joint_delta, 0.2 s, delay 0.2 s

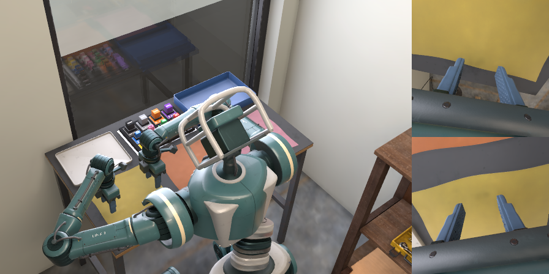R joints 90 3 -90 97 -90 90 3, 357 76 58, 0 0 -100, -100 -2 0, 51. L joints 60 66 -56 128 85 -103 -30, 351 267 61, 0 1 -100, -100 -2 0, 50. Torso joints 251. Base. Camera -715 688 1493, 56 -44 -70, -60 -80 3

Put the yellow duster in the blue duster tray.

R474500475496476477497500 L466503481496459535490500 B500500500
